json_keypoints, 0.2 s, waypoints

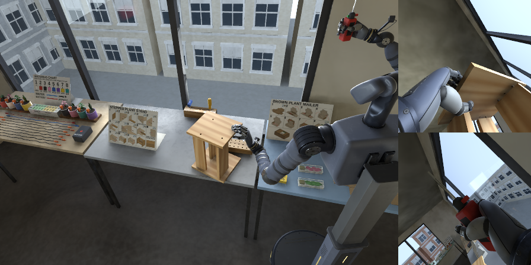R 550 -48 1693, -15 99 7, 95 13 28, 0, tips 24 33 125, 21 47 113, 6 33 95, -8 32 95, -26 44 104. L 501 470 1130, 28 94 17, -5 19 -98, 44, tips 15 -17 124, 21 -76 125, 4 -76 125, -13 -77 122, -27 -79 109. Base. Camera -687 671 2225, 74 0 -67, -7 -99 -8
{"right": {"points": [568.3, -166.3, 1683.8, 540.4, -49.4, 1690.0, 559.4, -46.8, 1695.6], "thumb": [23.7, 33.3, 124.6], "index": [20.6, 46.9, 112.5], "middle": [5.5, 33.0, 94.6], "ring": [-7.9, 32.1, 94.5], "little": [-26.2, 43.5, 104.0]}, "left": {"points": [467.2, 357.0, 1110.0, 499.1, 476.5, 1099.0, 502.5, 464.1, 1162.0], "thumb": [14.6, -16.9, 123.8], "index": [20.6, -76.0, 125.2], "middle": [4.0, -76.4, 125.0], "ring": [-13.0, -77.3, 121.9], "little": [-27.5, -78.9, 109.0]}, "base": [0.0, 0.0, 0.000]}

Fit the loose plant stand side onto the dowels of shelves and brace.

{"right": {"points": [567.3, -166.8, 1685.2, 539.4, -49.8, 1690.8, 558.4, -47.3, 1696.4], "thumb": [20.2, 53.7, 119.3], "index": [19.4, 32.9, 104.2], "middle": [6.1, 26.0, 77.7], "ring": [-5.9, 25.0, 84.7], "little": [-16.8, 35.7, 98.3]}, "left": {"points": [455.1, 317.9, 1109.6, 487.1, 437.4, 1097.6, 490.3, 425.5, 1160.8], "thumb": [14.5, -16.5, 124.0], "middle": [4.1, -76.1, 124.9], "ring": [-13.0, -77.3, 121.8], "little": [-27.6, -78.3, 108.9]}}
